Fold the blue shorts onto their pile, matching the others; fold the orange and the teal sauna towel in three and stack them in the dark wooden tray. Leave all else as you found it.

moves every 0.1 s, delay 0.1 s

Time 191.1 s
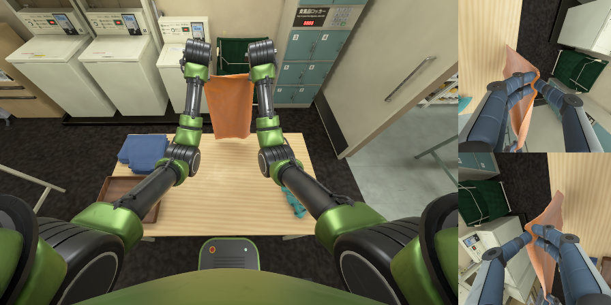C558 R532614424500591541488541409000t500489645i512503646m488505647e543621313 L479613426501591541487459590000t500506644i512494646m488493646e465620315 E500557

hold
hold
hold
hold
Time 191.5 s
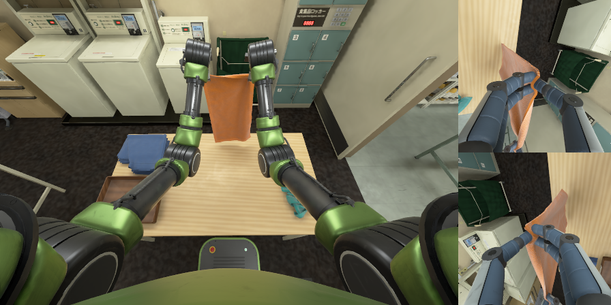C558 R532614424500591541488541409000t500489645i512503646m488505647e543621313 L479613426501591541487459590000t500506644i512494646m488493646e465620315 E500557

hold
hold
hold
hold
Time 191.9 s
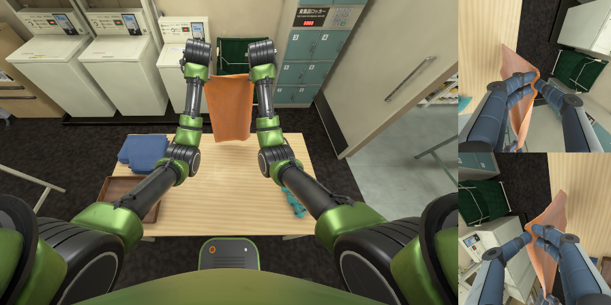C558 R532614424500591541488541409000t500489645i512503646m488505647e543621313 L479613426501591541487459590000t500506644i512494646m488493646e465620315 E500557

hold
hold
hold
hold
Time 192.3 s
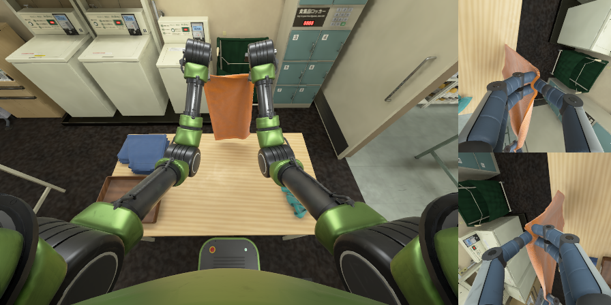C558 R532614424500591541488541409000t500489645i512503646m488505647e543621313 L479613426501591541487459590000t500506644i512494646m488493646e465620315 E500557

hold
hold
hold
hold
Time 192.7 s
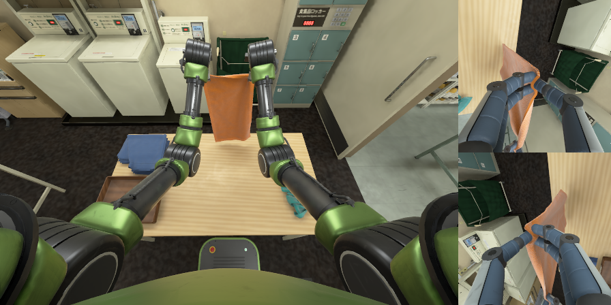C558 R532614424500591541488541409000t500489645i512503646m488505647e543621313 L479613426501591541487459590000t500506644i512494646m488493646e465620315 E500557

hold
hold
hold
hold
